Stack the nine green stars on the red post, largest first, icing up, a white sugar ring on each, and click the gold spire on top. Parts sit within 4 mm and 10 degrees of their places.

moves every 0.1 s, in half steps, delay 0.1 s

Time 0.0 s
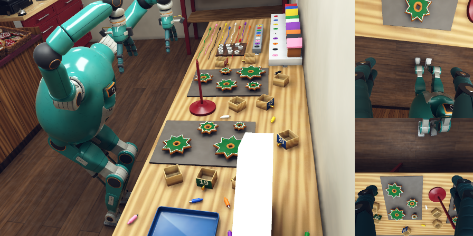C534 R429632552500600499519501598126t500425646i512574647m488574647e369604519 L467660651500600500482500402126t500575645i512426647m488426647e437619717

hold
B501503499
B504510495
B507518491
B509524488
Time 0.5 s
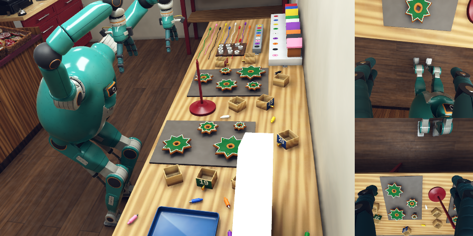C534 R429632553500600500520500598126t500425646i512574647m488574647e370604521 L468660651500600500480500402126t500575645i512426647m488426647e439619718

B510526488
B509524489
B507518491
B504510495
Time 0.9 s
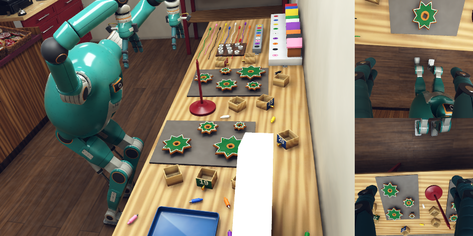C534 R434632561500600499523501597126t500425646i512574647m488574647e372604530 L476660658500600500477500403126t500575645i512426647m488426647e448619724

hold
hold
hold
hold
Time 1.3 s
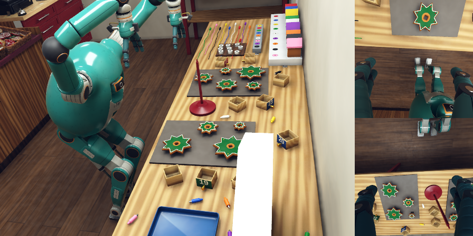C534 R434632561500600499524501597126t500425646i512574647m488574647e373604532 L476660658500600500477500403126t500575645i512426647m488426647e451619726

hold
hold
L508498494498502498500
L525496481494506494500
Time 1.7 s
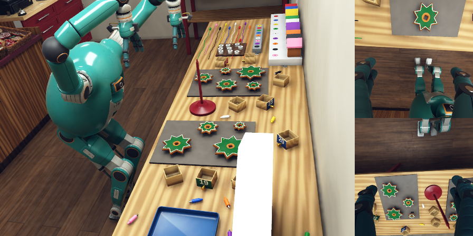C534 R434632562500600499524501597126t500425646i512574647m488574647e373604532 L477660658500600500476500403126t500575645i512426647m488426647e450619726

L551496466490512486500e519512481
L575494452483518481500e529522473
L596492439479524477500e537530465
L614492434479526471500e541540461
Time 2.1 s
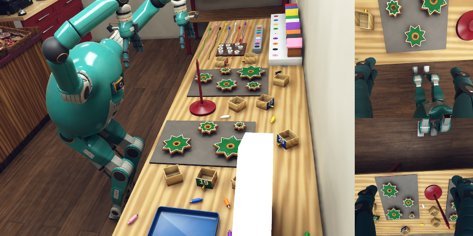C534 R434632562500600499524501597126t500425646i512574647m488574647e373604532 L490659649510599489466494406126t500575645i512426647m488426647e454622722

L628496434477528465500e545550459
L638502442477526465500e545562459
L645512455481522465500e543568457
L645530471485518464500e539578461
